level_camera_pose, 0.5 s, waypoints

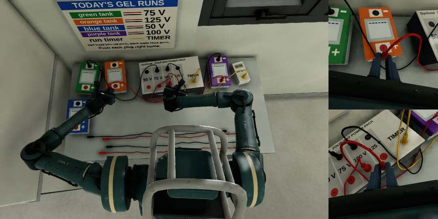R 78 1057 461, 22 71 67, 95 0 -31, 12. L -287 1077 453, 17 71 68, 97 1 -24, 12. Base. Camera 1193, 0 95 30, 100 0 0
R519764365522571567595500469012 L428769363517571568597501476012 B500500500

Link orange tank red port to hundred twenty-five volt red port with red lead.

R523766375523569568595500469000 L431772372517569570597501476000
